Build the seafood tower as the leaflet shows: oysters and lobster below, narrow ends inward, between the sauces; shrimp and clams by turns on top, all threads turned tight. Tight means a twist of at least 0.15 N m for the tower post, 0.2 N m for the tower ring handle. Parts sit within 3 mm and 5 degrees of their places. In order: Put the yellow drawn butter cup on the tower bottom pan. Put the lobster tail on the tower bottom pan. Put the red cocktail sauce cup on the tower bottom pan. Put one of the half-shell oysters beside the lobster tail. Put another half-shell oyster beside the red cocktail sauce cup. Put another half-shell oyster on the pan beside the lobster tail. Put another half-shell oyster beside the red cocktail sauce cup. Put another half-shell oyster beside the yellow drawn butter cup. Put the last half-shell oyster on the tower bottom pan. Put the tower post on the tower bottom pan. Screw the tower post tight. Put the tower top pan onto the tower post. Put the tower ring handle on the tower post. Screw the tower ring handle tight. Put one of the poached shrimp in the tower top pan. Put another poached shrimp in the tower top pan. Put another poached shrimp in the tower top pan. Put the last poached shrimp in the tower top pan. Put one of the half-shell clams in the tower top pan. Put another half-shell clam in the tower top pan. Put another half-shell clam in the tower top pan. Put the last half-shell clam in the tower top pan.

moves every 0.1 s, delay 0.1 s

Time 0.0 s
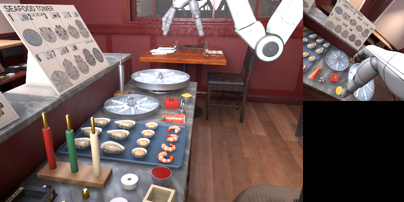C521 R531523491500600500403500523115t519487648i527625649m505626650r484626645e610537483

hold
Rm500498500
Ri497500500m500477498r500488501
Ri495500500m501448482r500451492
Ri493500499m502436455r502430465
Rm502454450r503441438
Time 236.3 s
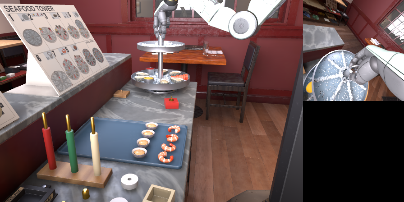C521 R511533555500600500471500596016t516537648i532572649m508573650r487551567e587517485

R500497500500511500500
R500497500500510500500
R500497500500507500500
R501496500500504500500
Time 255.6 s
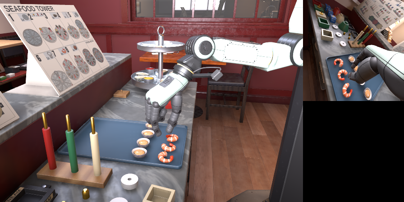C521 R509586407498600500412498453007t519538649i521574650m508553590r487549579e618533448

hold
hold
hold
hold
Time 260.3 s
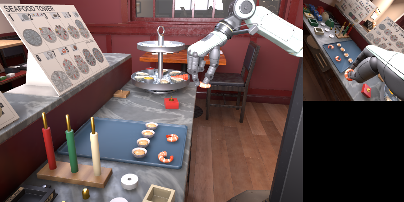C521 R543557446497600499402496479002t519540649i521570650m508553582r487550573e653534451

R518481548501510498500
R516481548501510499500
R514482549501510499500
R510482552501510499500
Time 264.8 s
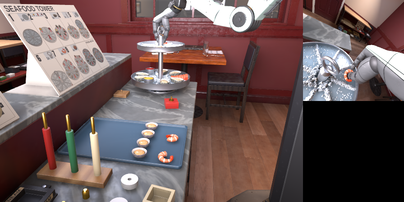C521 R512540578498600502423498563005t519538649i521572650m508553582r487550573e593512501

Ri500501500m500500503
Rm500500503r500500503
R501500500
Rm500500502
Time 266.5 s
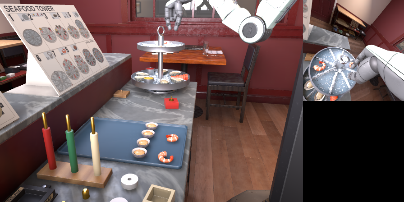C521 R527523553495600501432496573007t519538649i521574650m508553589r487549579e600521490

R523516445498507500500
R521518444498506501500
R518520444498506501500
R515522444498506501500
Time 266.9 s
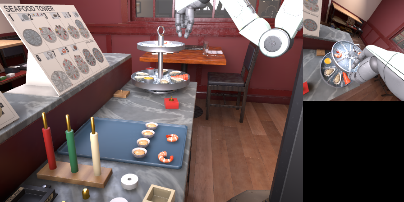C521 R537530529493600500440495580007t519538649i521574650m508553589r487549579e613530471

R512524444499506501500
R509524445499506501500
R506524447498506501500
R504524450498506501500
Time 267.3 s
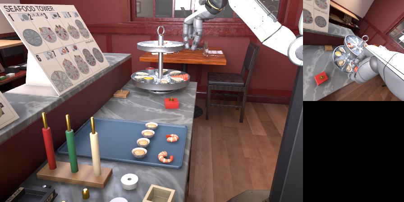C521 R542540505490600500448495585007t519538649i521574650m508553589r487549579e629535456

R501524452499506501500
R499524452499505501500
R497524453498505501500
R495524453498505501500
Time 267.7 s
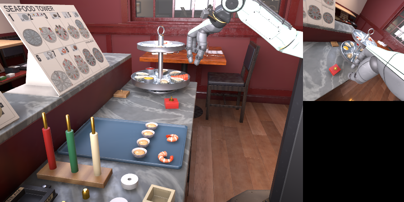C521 R542550483488599500456494590007t519538649i521574650m508553589r487549579e641535452

R492525452499506501500
R490526451499506501500
R487527450498506501500
R485528449498506501500
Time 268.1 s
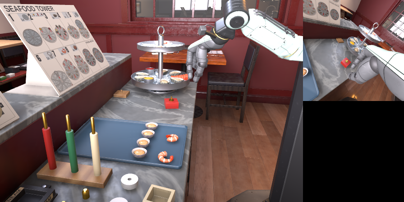C521 R538562462486599501465494593007t519538649i521574650m508553589r487549579e641535454

R482528448499506501500
R480528449499506502500
R478528450498506502500
R477528451498506501500
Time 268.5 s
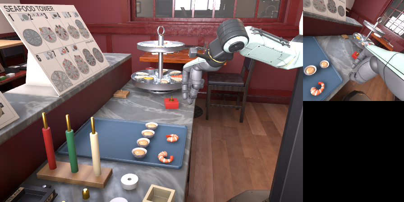C521 R530574440483599503474493596007t519538649i521574650m508553589r487549579e629535449

R476526454499506501500
R477523458499505501500
R482518468499504500500
R488511480499503500500
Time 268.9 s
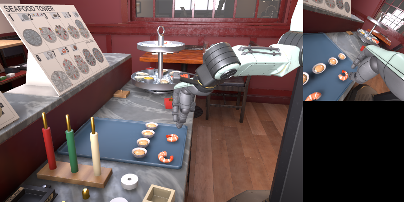C521 R520585420482598504483493598007t519538649i521574650m508553589r487549579e613531438

R494505490
R498501497
R500500500
hold
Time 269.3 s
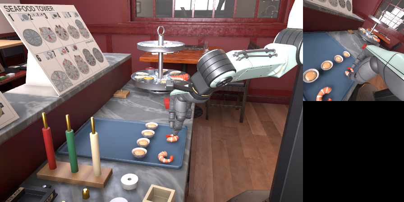C521 R518587416482598504485493599007t519538649i521574650m508553589r487549579e608529433

hold
R500501500
R500503501
R500507501
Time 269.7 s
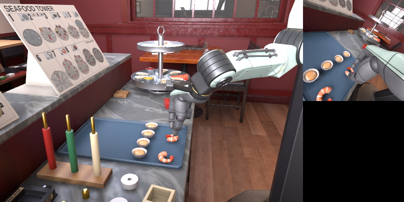C521 R518588416482598503485494599007t519538649i521574650m508553589r487549579e608529433

R500512500
R500514500
R500514500
R500512500
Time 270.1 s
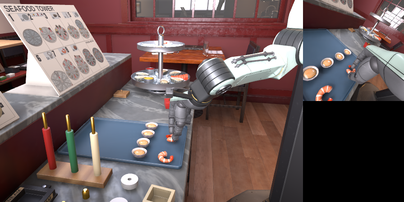C521 R518593416482598504485494599007t519538649i521574650m508553589r487549579e607529433

R500508500
R500504500
hold
hold
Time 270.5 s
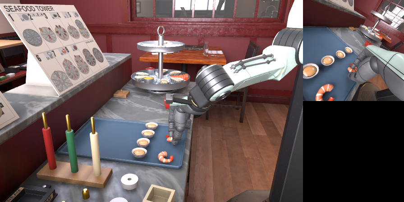C521 R518596416482598503485494599006t519538649i521574650m508553589r487549579e607529433

Rt500504500i500496500
Rt500506500i500494500
hold
Rt500502499i500497499
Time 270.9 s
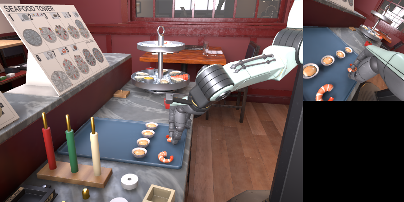C521 R518596416482598503485494599002t519541649i521571651m508553589r487549579e607529433

Rt501504498i501495498m500500498r500500498
Rm500500496r500500497
Rt501506499i501495499r500500496
Rt500506499m500500496r500500497
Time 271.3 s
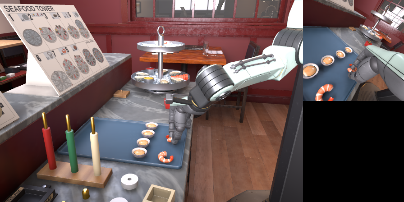C521 R518596416482598503485494599002t520541649i521570650m508553586r487549577e607529433

hold
Rm500500498r500501498
hold
hold
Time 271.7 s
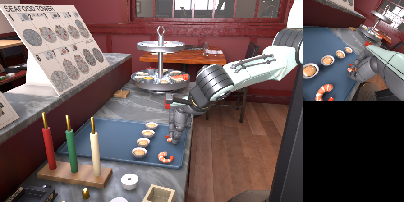C521 R518596416482598503485494599001t519541649i522570651m508553583r487549574e607529433

R500499500
hold
R500498500
R500497500
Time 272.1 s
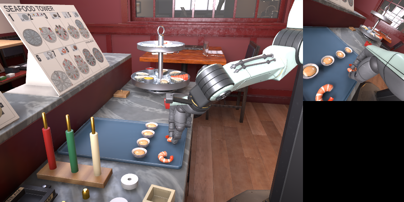C521 R518596416482598503485494599001t519541649i522570651m508553583r487550573e607529433

R500497500
R499494501
R499489501499501500500
R494481506499503500500
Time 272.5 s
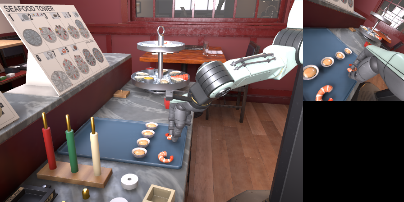C521 R517593416482598503485494599001t519541649i522570651m508553583r487550573e607529433

R485473514500505500500
R475468522501507500500t502505499m500500499
R468468529500509500500
R464469535500510500500
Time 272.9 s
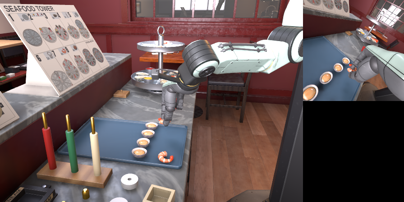C521 R510581424482598505494494600001t519541649i522570651m508553583r487550573e603527433

R464470539501510500500
R465471542501509500500
R467473543500509500500
R469474545500510500500
